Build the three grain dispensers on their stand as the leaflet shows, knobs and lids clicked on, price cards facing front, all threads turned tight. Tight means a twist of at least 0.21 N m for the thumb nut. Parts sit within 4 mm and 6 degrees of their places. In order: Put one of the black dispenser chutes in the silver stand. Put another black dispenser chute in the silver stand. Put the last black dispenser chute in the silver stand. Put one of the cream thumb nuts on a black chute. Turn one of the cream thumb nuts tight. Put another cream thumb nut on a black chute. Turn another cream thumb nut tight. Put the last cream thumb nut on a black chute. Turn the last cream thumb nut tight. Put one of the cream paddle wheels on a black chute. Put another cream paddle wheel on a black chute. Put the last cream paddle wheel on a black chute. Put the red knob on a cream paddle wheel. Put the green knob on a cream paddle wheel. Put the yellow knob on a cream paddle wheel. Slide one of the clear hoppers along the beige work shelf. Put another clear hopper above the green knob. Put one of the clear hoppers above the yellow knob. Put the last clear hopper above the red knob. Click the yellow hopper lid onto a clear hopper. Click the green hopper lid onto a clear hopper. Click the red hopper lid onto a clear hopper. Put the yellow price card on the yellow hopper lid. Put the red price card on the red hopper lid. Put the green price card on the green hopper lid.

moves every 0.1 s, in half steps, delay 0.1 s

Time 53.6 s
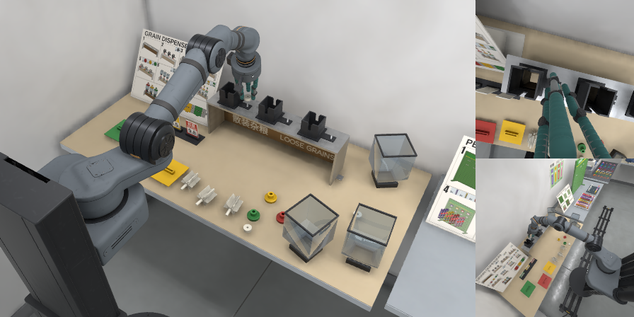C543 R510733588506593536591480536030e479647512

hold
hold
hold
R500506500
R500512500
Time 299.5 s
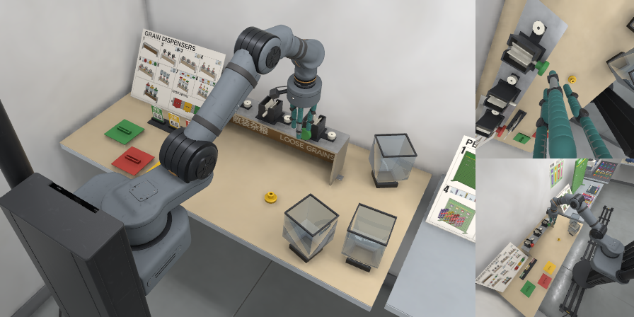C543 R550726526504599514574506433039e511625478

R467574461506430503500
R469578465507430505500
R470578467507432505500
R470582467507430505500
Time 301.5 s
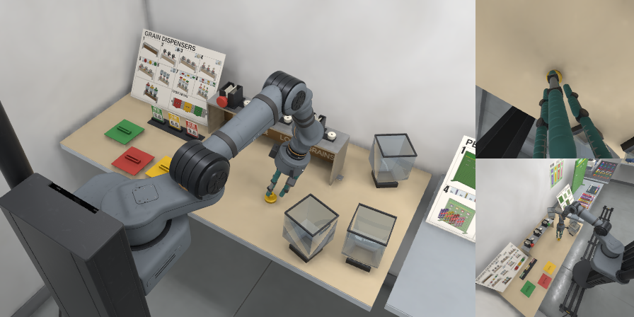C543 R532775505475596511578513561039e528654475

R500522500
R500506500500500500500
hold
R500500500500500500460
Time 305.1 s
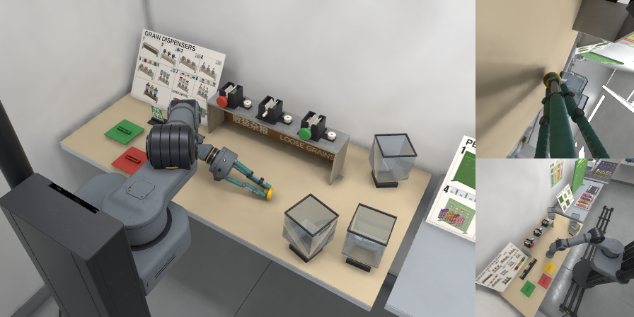C543 R523777509584539463553453571024e460696509

hold
R500502500
R498508498
R498512498
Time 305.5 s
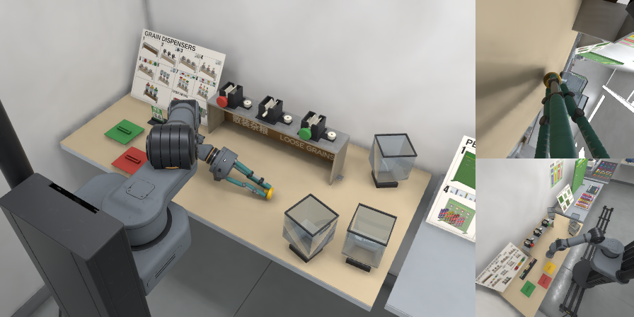C543 R523777510584539463553453571024e460696509

hold
R500504502500500502500
hold
hold
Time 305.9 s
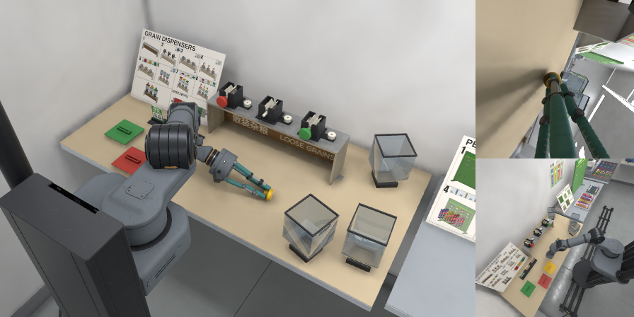C543 R523778509584538463553453571024e460698509

R500502500
R500502500500500502516
hold
hold
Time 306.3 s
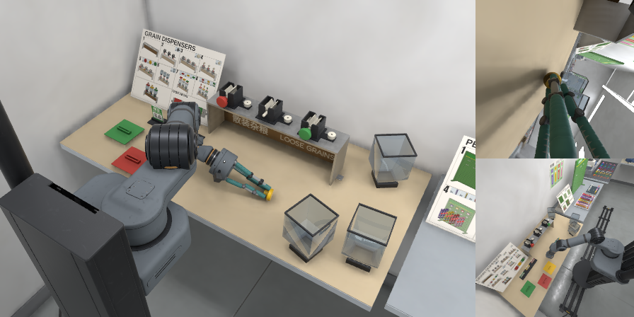C543 R523778509584539462553454571025e460698509

hold
hold
hold
hold
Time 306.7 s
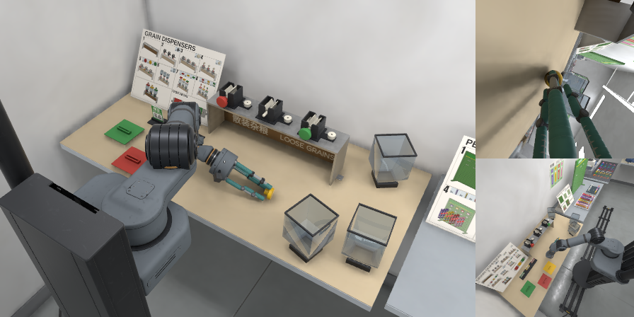C543 R523778509584539462553454571040e460698509

hold
hold
hold
R493494503503500509500
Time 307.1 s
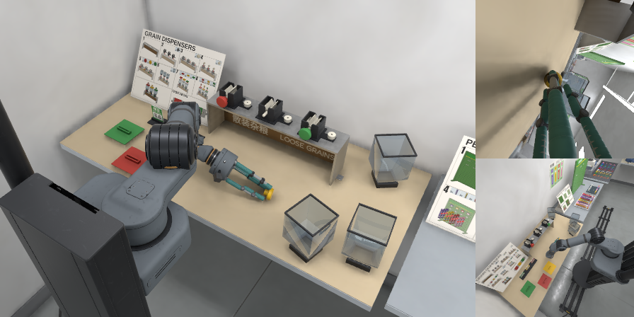C543 R523778509584539462553454571040e460698509

R491488505509500520500
R493484503515500533500
R496484499520500545500
R498484500522500554500
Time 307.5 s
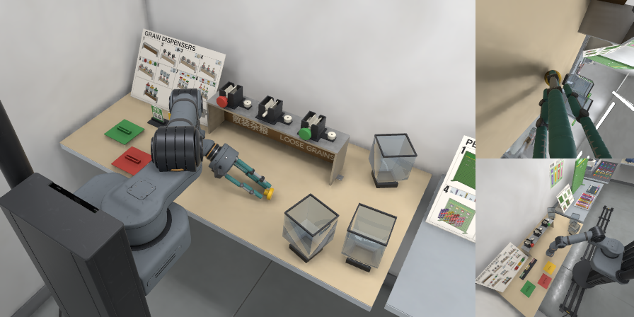C543 R521776510578553466559457569040e464684511

R500482498524502558500
R503484496523502560500
R507488495523502562500
R509492493524500558500
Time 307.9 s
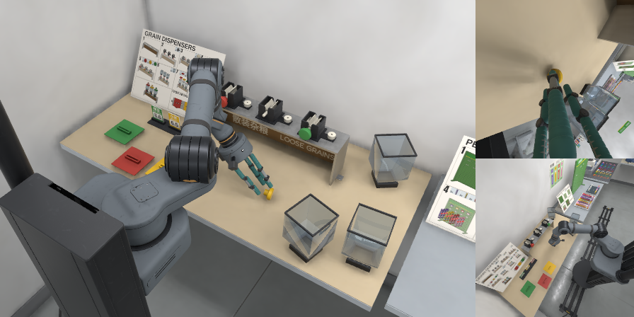C543 R521773510550584479573473563040e481656503

R511496496522500556500
R510498498519500547500
R510500499515500537500
R509500497512500530500
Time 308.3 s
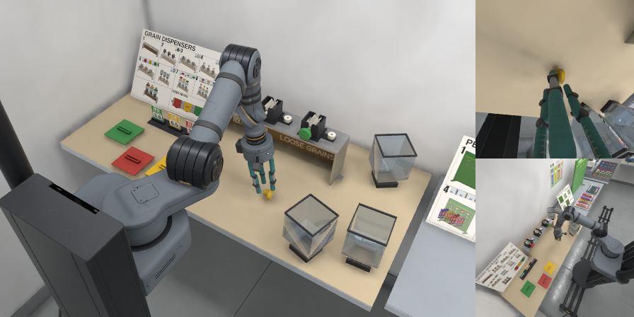C543 R523771509513599494580493560040e503643493

R510500498512500528500e558508452
R510500498514500530500
R509500497517500535500
R506500503514500528500
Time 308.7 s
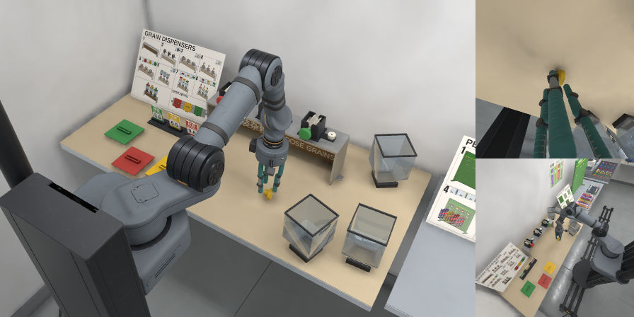C543 R525771507489599504580506560040e519646482

hold
hold
hold
hold
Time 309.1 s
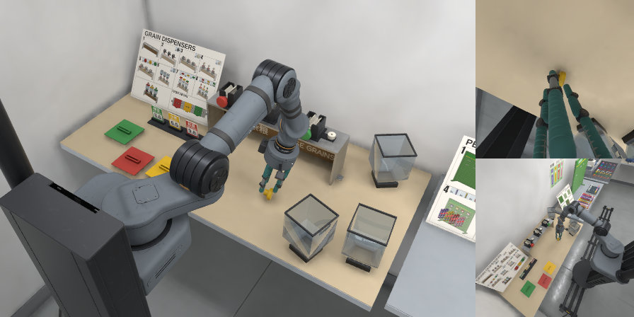C543 R526771508481598508579510561040e522647479

hold
hold
R504518503500502500500
R510538503
